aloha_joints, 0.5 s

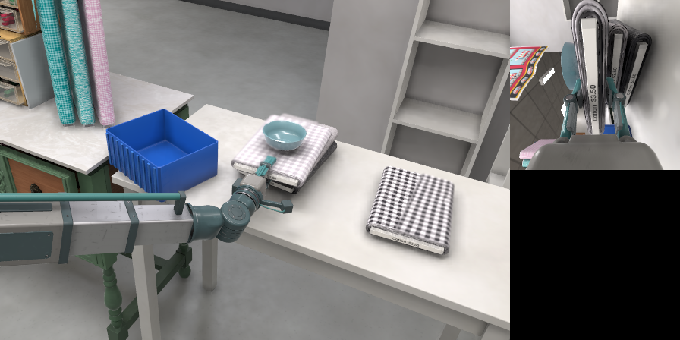R joints 40 75 98 98 107 -45 -22, 763 -400 99, 100 4 2, 2 0 -100, 34. Torso joints 670. Base. Camera -165 -758 776, 76 32 -57, 43 -90 6
[0.700, 1.317, 0.098, 0.098, 1.861, -0.781, -0.382, 0.36, 0.670, 0.000, 0.000, 0.000]

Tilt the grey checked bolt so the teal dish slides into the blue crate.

[0.704, 1.321, 0.096, 0.096, 1.828, -0.775, -0.355, 0.50, 0.670, 0.000, 0.000, 0.000]
